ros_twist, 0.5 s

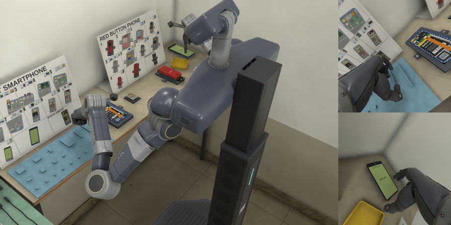R 543 -586 69, 0 0 -100, 47 -88 0, 83, tips 15 -3 124, 23 95 126, 6 96 125, -10 41 66, -21 39 60. L 481 223 56, 0 0 -100, -98 17 0, 28, tips 16 -17 107, 16 -77 108, 6 -43 74, -10 -40 66, -22 -40 59. Base. Camera -434 918 1078, 45 -62 -64, -79 -61 4

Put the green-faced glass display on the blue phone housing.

right_twist: {linear: {x: 0.073, y: -0.033, z: -0.022}, angular: {x: -0.01, y: -0.01, z: -0.67}}
right_gripper: {position: 0.084}
right_thumb: {thumb_x: 0.000, thumb_y: 0.000, thumb_z: 0.000}
right_index: {index_x: 0.000, index_y: 0.000, index_z: 0.000}
right_middle: {middle_x: 0.000, middle_y: 0.002, middle_z: 0.000}
right_ring: {ring_x: 0.000, ring_y: 0.000, ring_z: 0.000}
right_little: {little_x: 0.000, little_y: 0.000, little_z: 0.000}
left_twist: {linear: {x: 0.000, y: 0.000, z: 0.000}, angular: {x: 0.00, y: 0.00, z: 0.00}}
left_gripper: {position: 0.028}
left_thumb: {thumb_x: 0.000, thumb_y: 0.000, thumb_z: 0.000}
left_index: {index_x: 0.000, index_y: 0.000, index_z: 0.000}
left_middle: {middle_x: 0.000, middle_y: 0.000, middle_z: 0.000}
left_ring: {ring_x: 0.000, ring_y: 0.000, ring_z: 0.000}
left_little: {little_x: 0.000, little_y: 0.000, little_z: 0.000}
cmd_vel: {linear: {x: 0.000, y: 0.000}, angular: {z: 0.000}}
